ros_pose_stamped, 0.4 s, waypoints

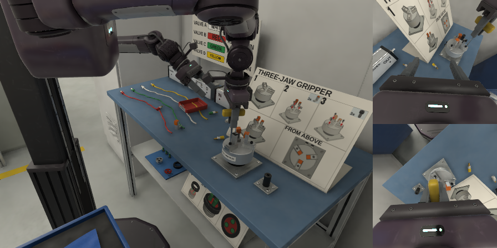R 475 -49 184, 0 0 -100, 1 100 0, 17. L 427 166 204, 67 -41 -61, -52 -85 0, 80. Base. Camera 270 -707 581, 8 85 -51, 100 -9 0
right_pose: {position: {x: 0.4748, y: -0.0488, z: 0.1843}, orientation: {x: -0.004, y: -1.000, z: -0.002, w: 0.001}}
right_gripper: {position: 0.0173}
left_pose: {position: {x: 0.4272, y: 0.1663, z: 0.2042}, orientation: {x: 0.863, y: -0.245, z: 0.424, w: 0.120}}
left_gripper: {position: 0.0799}
base: {forward: 0.0000, left: 0.0000, turn_left: 0.000}

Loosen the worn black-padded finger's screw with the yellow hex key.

right_pose: {position: {x: 0.4744, y: -0.0494, z: 0.1821}, orientation: {x: -0.004, y: -1.000, z: -0.002, w: 0.001}}
right_gripper: {position: 0.0000}
left_pose: {position: {x: 0.4272, y: 0.1663, z: 0.2042}, orientation: {x: 0.864, y: -0.245, z: 0.424, w: 0.119}}
base: {forward: -0.0001, left: 0.0000, turn_left: 0.000}
